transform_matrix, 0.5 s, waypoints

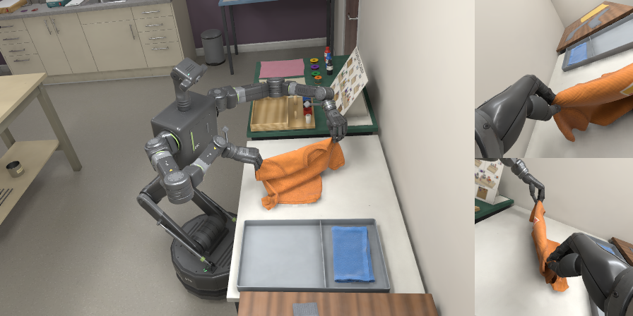R 371 21 180, 7 39 -92, 91 36 22, 0, tips 14 42 124, 22 51 126, 2 48 126, -13 47 122, -28 49 109. L 621 309 179, 17 -24 -95, -75 60 -29, 0, tips 15 -39 125, 22 -51 126, 5 -49 126, -13 -47 121, -27 -49 110. Base. Camera 1165 -1134 1305, -49 62 -61, 84 53 -13
right matrix: -0.414 0.907 0.073 0.371 0.849 0.356 0.391 0.021 0.329 0.224 -0.917 0.180; gripper: 0.000; thumb: 0.014 0.042 0.124; index: 0.022 0.051 0.126; middle: 0.002 0.048 0.126; ring: -0.013 0.047 0.122; little: -0.028 0.049 0.109
left matrix: -0.641 -0.748 0.171 0.621 -0.763 0.598 -0.243 0.309 0.080 -0.287 -0.955 0.179; gripper: 0.000; thumb: 0.015 -0.039 0.125; index: 0.022 -0.051 0.126; middle: 0.005 -0.049 0.126; ring: -0.013 -0.047 0.121; little: -0.027 -0.049 0.110
base: 0.000 0.000 0.000

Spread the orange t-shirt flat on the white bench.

right matrix: -0.418 0.906 0.068 0.350 0.845 0.360 0.394 0.055 0.333 0.222 -0.917 0.130; thumb: 0.020 0.076 0.106; index: 0.019 0.030 0.116; middle: 0.005 0.037 0.120; ring: -0.012 0.048 0.122
left matrix: -0.645 -0.747 0.165 0.605 -0.760 0.603 -0.241 0.334 0.081 -0.281 -0.956 0.139; thumb: 0.019 -0.074 0.105; index: 0.019 -0.030 0.116; middle: 0.005 -0.036 0.120; ring: -0.013 -0.046 0.121
